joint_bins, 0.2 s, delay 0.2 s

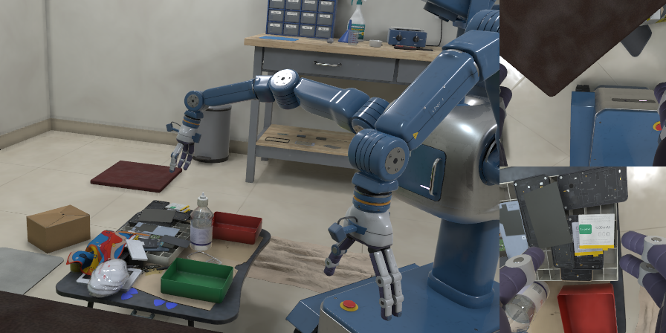R joints 142 78 42 -44 -61 87, 384 -809 457, 24 -7 -97, -76 -64 -14, 68, tips 0 -44 146, 12 42 147, -12 42 147. L joints 149 0 97 0 -50 90, 546 225 571, 0 0 -100, 0 -100 0, 126, tips 0 75 145, 12 -74 147, -12 -74 147. Torso joints 269. Camera 1165 788 1025, -53 -79 -30, -84 54 7

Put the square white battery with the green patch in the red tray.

130 128 127 126 126 129 140 128 128 128 128 128 128 128 128 128 134 128 123 128 118 128 255 128 128 128 128 128 128 128 128 128 112
